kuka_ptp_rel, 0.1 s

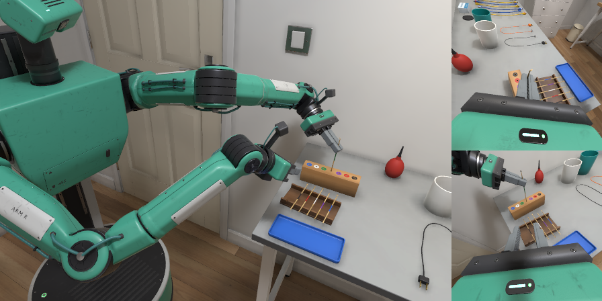R joints 69 -10 -55 71 -118 58 -9, 643 309 961, 23 82 -52, 96 -27 1, 30. L joints 109 -7 111 94 131 88 -110, 702 509 947, 82 -26 -51, -30 -95 0, 2. Torso joints 488. Camera 896 -322 1441, -50 67 -55, 79 61 2

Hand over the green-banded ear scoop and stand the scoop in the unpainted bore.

L: PTP_REL {A1 -0.23, A2 -0.03, A3 0.15, A4 0.09, A5 0.24, A6 -0.03, A7 -0.22}
L: GRIP(0.0)
